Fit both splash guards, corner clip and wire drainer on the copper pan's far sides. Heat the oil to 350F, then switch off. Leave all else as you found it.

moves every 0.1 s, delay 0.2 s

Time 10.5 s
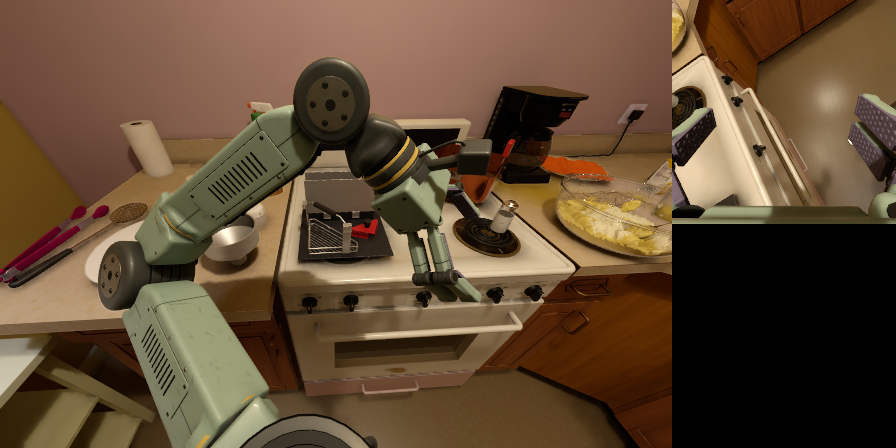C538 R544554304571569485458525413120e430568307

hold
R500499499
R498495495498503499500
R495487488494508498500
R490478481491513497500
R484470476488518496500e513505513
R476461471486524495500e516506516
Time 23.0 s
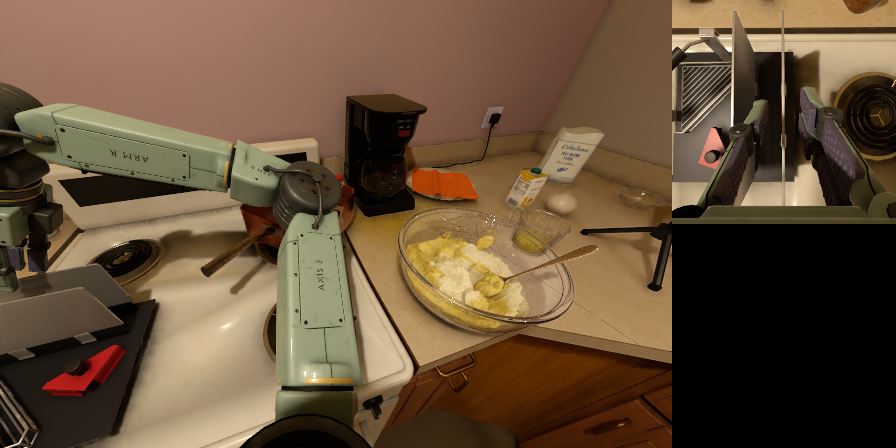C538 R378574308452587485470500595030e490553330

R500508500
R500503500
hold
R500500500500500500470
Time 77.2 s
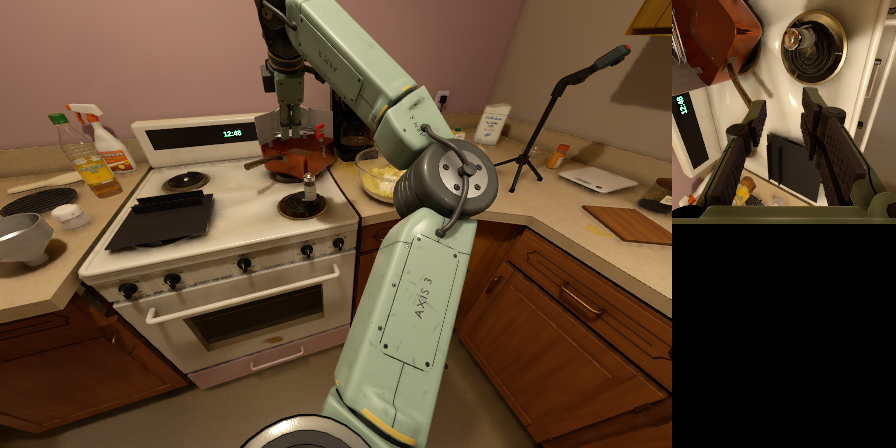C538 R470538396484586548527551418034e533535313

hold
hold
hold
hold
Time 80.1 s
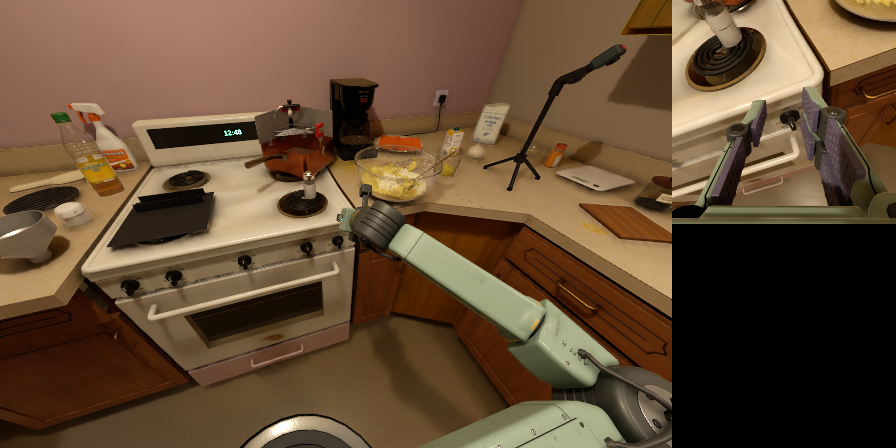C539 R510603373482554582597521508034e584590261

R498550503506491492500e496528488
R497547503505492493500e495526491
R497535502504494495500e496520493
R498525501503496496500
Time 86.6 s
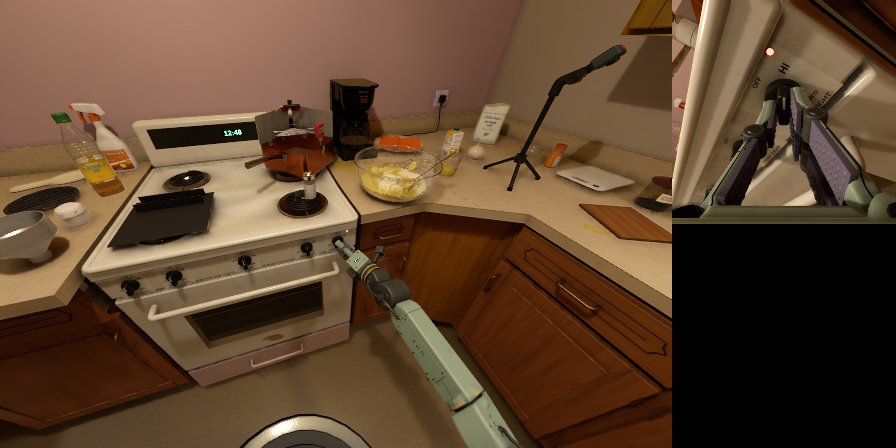C539 R506638385449513585548587515012e570636249

hold
hold
hold
hold
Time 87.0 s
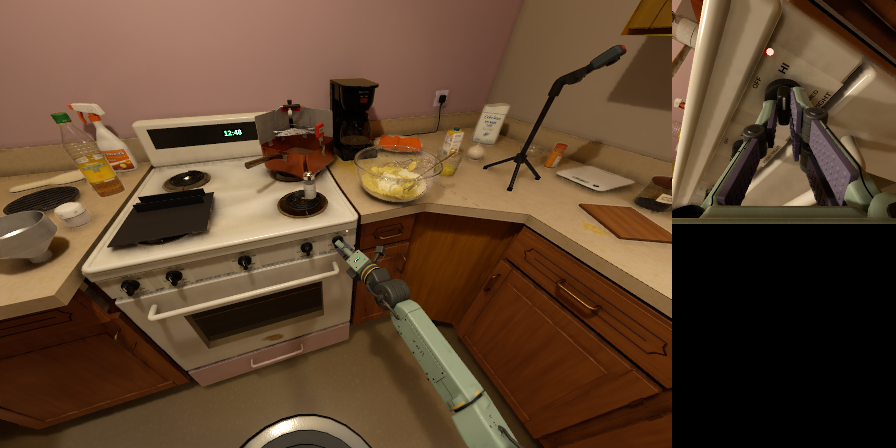C539 R506638385449513585548587515012e570636249

hold
hold
hold
hold
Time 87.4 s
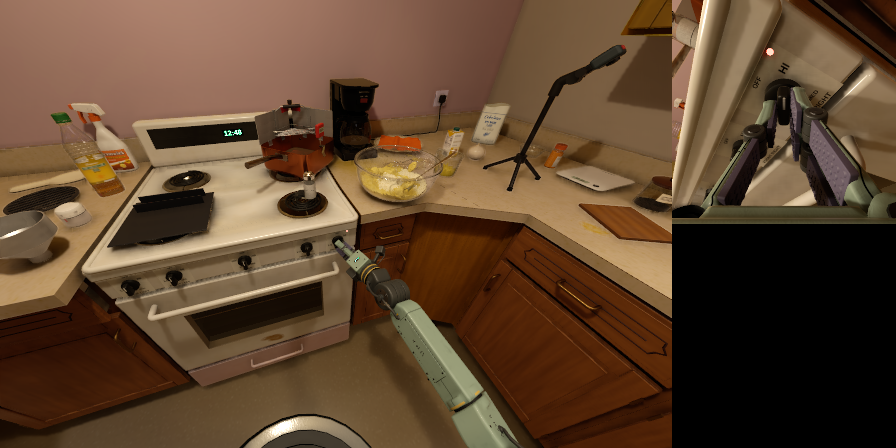C539 R506638385449513585548587515012e570636249

hold
hold
hold
hold
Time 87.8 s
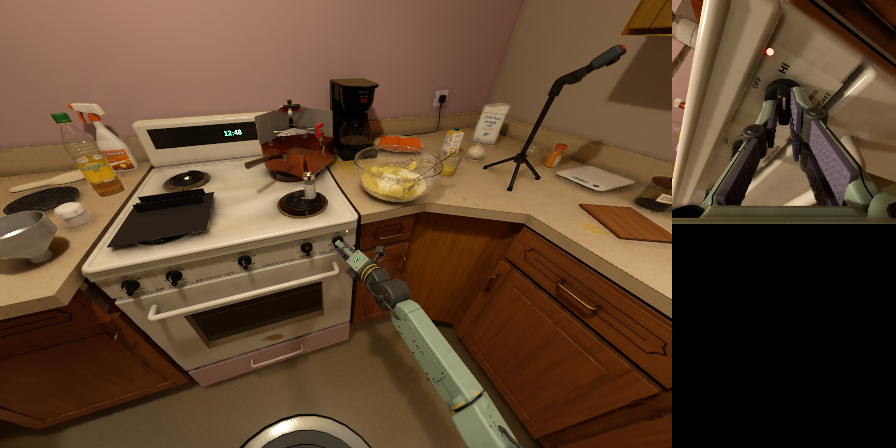C539 R506638385449513585548587515012e570636249

hold
hold
hold
hold
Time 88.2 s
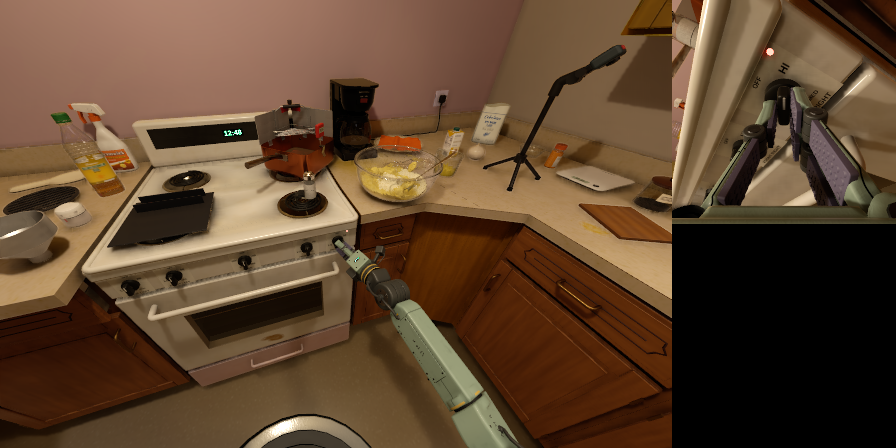C539 R506638385449513585548587515012e570636249

hold
hold
hold
hold
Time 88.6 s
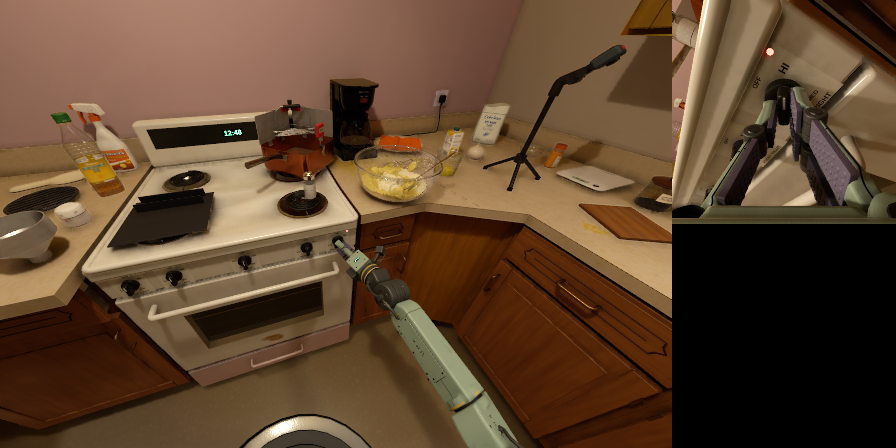C539 R506638385449513585548587515012e570636249

hold
hold
hold
hold
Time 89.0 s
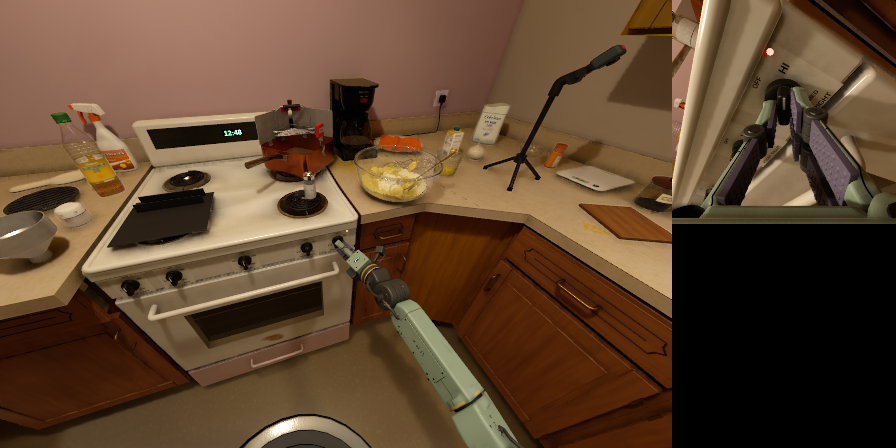C539 R506638385449513585548587515012e570636249

hold
hold
hold
hold
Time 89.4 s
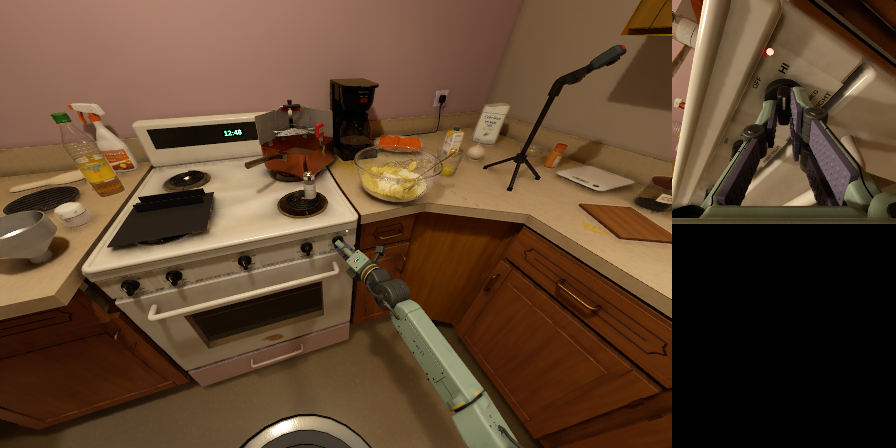C539 R506638385449513585548587515012e570636249

hold
hold
hold
hold
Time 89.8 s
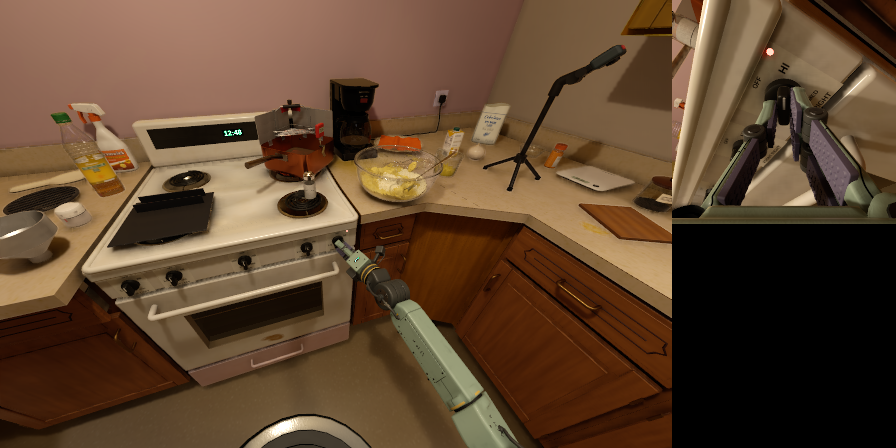C539 R506638385449513585548587515012e570636249

hold
hold
hold
hold
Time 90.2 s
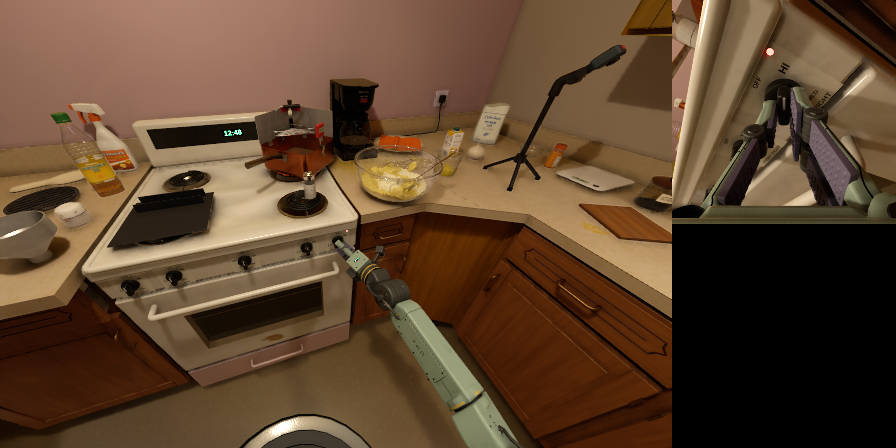C539 R506638385449513585548587515012e570636249

hold
hold
hold
hold
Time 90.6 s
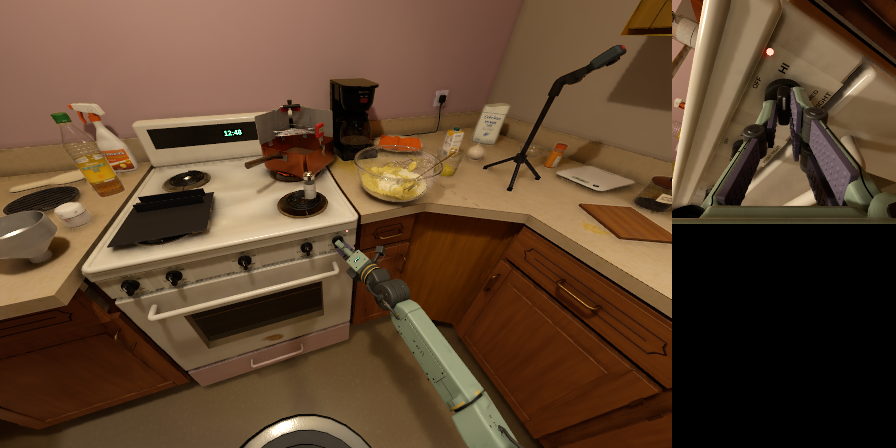C539 R506638385449513585548587515012e570636249

hold
hold
hold
hold
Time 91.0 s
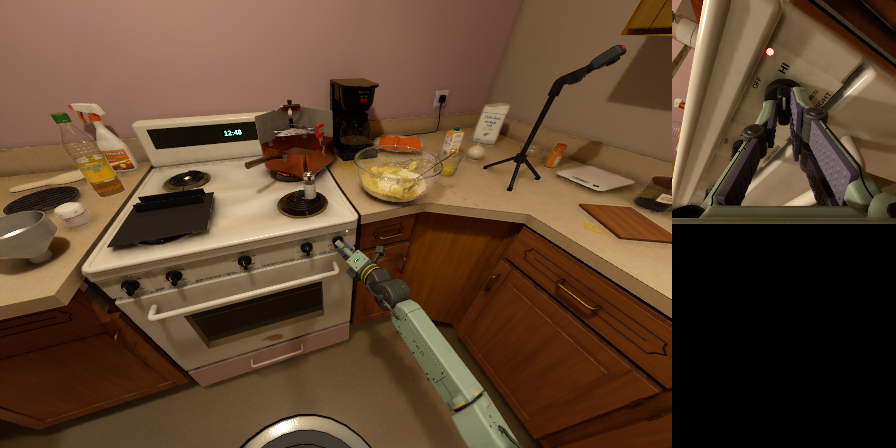C539 R506638385449513585548587515012e570636249

hold
hold
hold
hold
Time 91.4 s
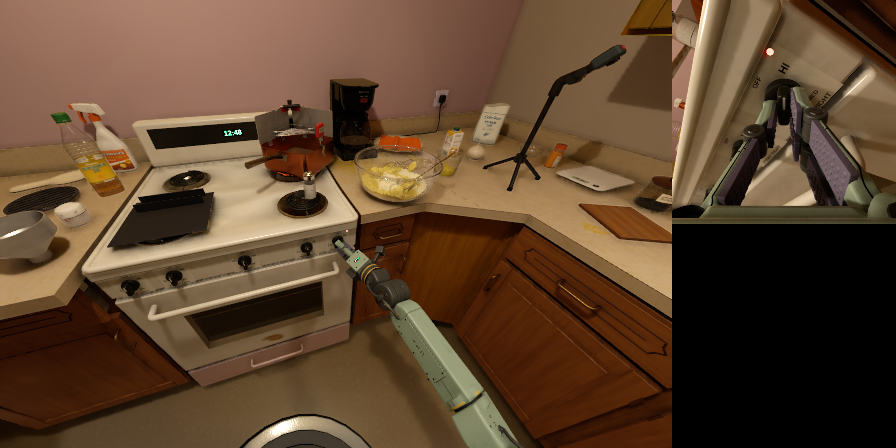C539 R506638385449513585548587515012e570636249

hold
hold
hold
hold
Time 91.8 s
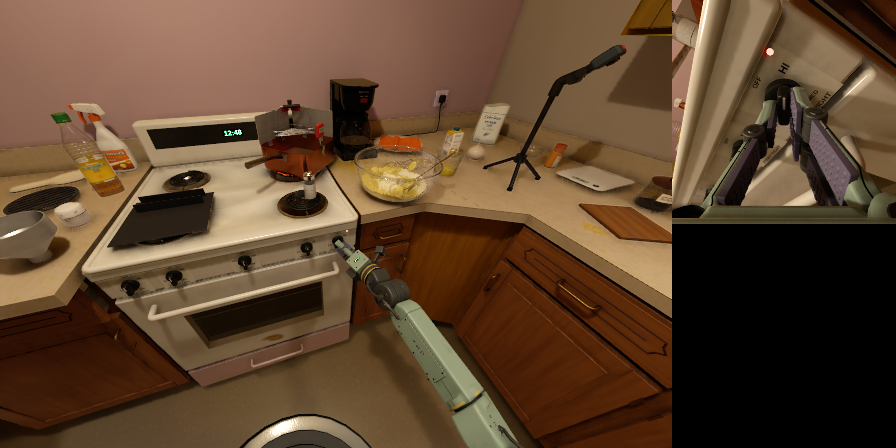C539 R506638385449513585548587515012e570636249

hold
hold
hold
hold
